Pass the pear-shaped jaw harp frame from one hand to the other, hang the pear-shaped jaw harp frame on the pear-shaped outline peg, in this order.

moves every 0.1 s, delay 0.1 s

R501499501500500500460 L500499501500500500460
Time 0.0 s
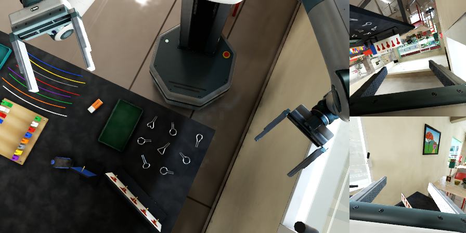C580 R437638298534507406406514467128e396714378 L574697258423507437561483423128e591617288

R507504497503500500460 L493498498496502498460
R516513489508499499460 L482497493491506494460
R528524481515498498460 L471496489485509490460e467503500
R537532475520498498461 L466495487483511488465
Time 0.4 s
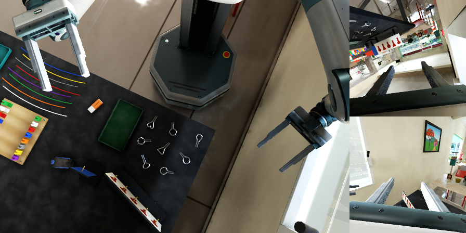C580 R442642295535514407407517468053e396712375 L570697256420506441556473421053e586617288

R542537473522498498500 L464496487482511488500
R546541473523498499500 L465496487482511488500
R548543475522499499500 L465497487481510488500
R547545477521500500500e529497462 L465497486481510488500
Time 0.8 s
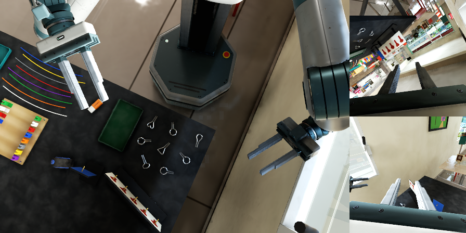C580 R456656285537537415408527472044e401707362 L557696251413507450540450423048e573618289

R546547479519502501500e523497471 L465498486482511488500
R545549480517503501500e520498477 L465499487482511487500
R543550482515504502500 L465501487482511487500
R542551483514504502500e519502483 L465503487482510488500
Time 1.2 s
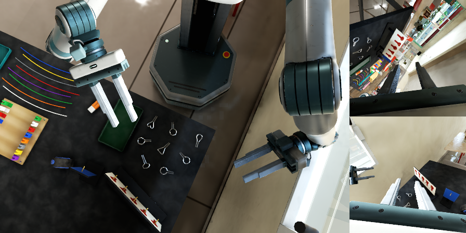C580 R472672278534554423407531481044e409706353 L545696246409511460521429432048e562619291

R541551483513504502500e520503484 L465504486482510488500
R541552483512505502500e520503485 L465505485482510488500
R541553484511505503500e519501485 L465506484481511488500
R541553486511505503500e524503484 L466507483482511488500
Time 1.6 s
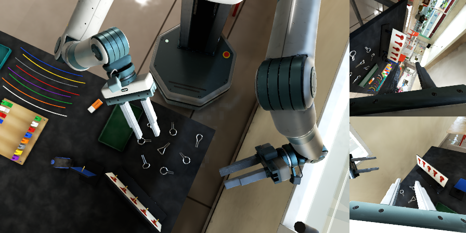C580 R485690272528566430405531491044e416707347 L533698241406516469502415448048e552622294

R541552487511504504500e522498483 L468509483482510488500
R541553488511504505500e526499481 L468510482482510487500
R540553490509505506500e523494480 L469511480481510487500
R540553494508506507500e525493479 L470511479481511487500
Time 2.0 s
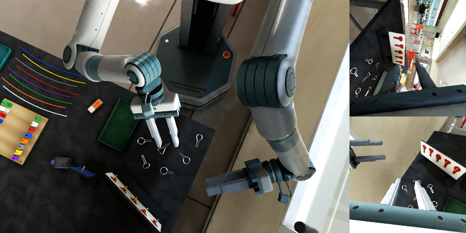C580 R499709267521576438403526499044e424707341 L522701234406525477483407468048e544626296

R539552497507507508500e524486477 L472512477482510488500
R540552500505508509500e527481474 L474512474482510488500
R538552503503510510500e529476472 L477513471482510488500
R537551506502511510500e535474470 L478513469481510488500
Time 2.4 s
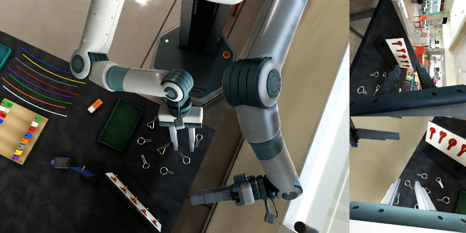C580 R512727266506581442402515510044e433701332 L513706225407534484467406491048e540632296

R533546507501511510500e539474471 L481514467482510488500
R530541508500510509500e543477474 L482514465482510488500
R525534508500509508500e541482479 L485513465483509488500
R521528508499508507500e538486484 L487512468484508490500
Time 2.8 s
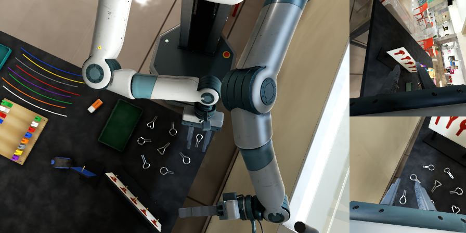C580 R523742268490581442403504523044e447693323 L506711213411544488454412515048e542641294

R514519507500506505500e528490489 L491508476488505493500
R508510505e516494494 L495504487493502496500
hold
hold
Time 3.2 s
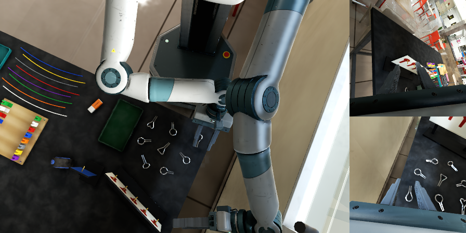C580 R527748270483580443404500528044e455691320 L504713207413548487450418527048e545646293

hold
hold
hold
hold
L501498502
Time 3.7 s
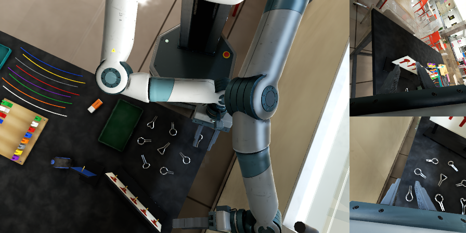C580 R527748270483581443404500528044e454690320 L504713207414548487450418527048e545646293

L501497503
hold
hold
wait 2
Le502509498
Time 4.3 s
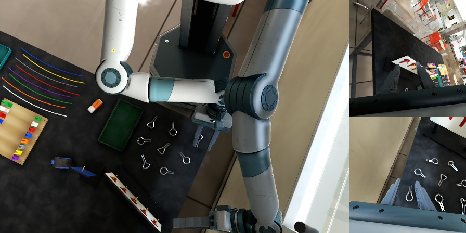C580 R527748270483581443404500528044e454691320 L504713207414548487450418527048e544645293

Le497516500
Le495522502
Le494525503
Le495527503
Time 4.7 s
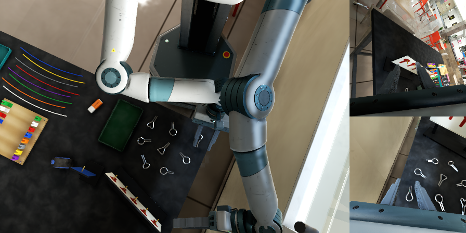C580 R527748270483581443404500528044e455690320 L504713207414549487450418527048e543648294

Le493531504
Le491539505
Le490542508
Le496533505
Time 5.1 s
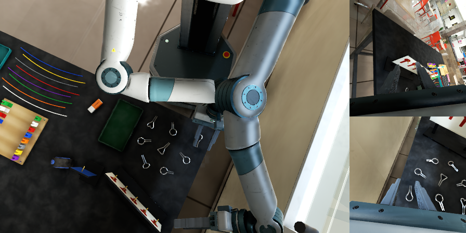C580 R527748270483581443404500528044e455690320 L504713207414549487449418526048e539657296

Le500528503
Le503527502
Le505527501
Le506523500
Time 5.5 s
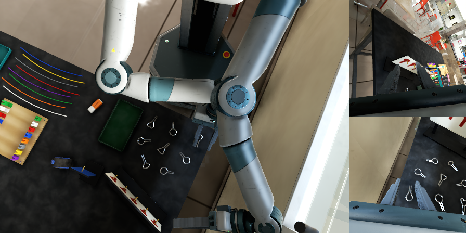C580 R527747270483581443404500528044e454690320 L504713207414549487449418527048e538666297

hold
hold
hold
hold
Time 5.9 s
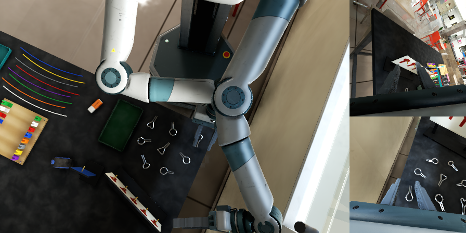C580 R527748270483581443404500528044e454690320 L504713207414549487450418527048e538669298

R494507502499501500500e496498500
R490516502499502500500e493494499
R488523502e493490497
R491523501e496488496
R494519501500501500500e498494498
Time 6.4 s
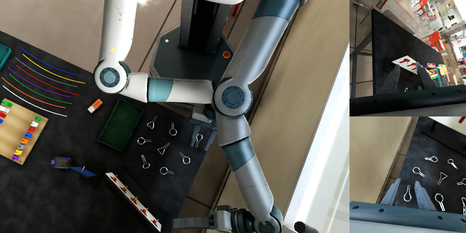C580 R524753270482580443404500530044e453688320 L504713207414549487450418527048e538669298

R497513501e500499500
R499508502
hold
hold
